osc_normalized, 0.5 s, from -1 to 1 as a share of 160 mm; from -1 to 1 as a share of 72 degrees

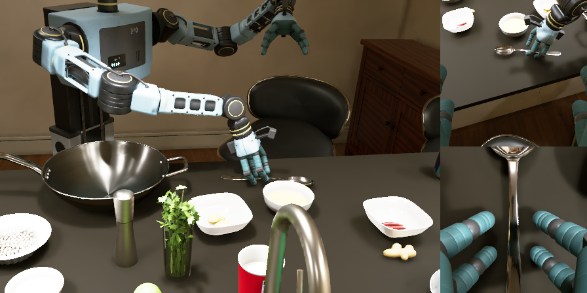R 632 11 23, 39 19 -90, 42 -91 -1, 32, tips 18 -24 131, 19 24 131, -19 24 131, -19 -24 131. L 523 308 324, 45 -70 -55, -87 -49 -8, 112, tips 19 66 131, 19 -66 131, -19 -66 131, -19 66 131. Camera 1180 -1054 671, -49 76 -43, 83 56 5

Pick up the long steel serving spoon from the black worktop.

[0.007, -0.001, 0.004, 0.000, 0.000, 0.000, 0.57, 0.000, 0.025, 0.000, 0.000, -0.027, 0.008, 0.000, -0.027, 0.004, 0.000, 0.027, 0.000, 0.000, 0.000, 0.000, 0.000, 0.000, 0.000, -1.00, 0.000, 0.000, 0.000, 0.000, 0.000, 0.000, 0.000, 0.000, 0.000, 0.000, 0.000, 0.000]
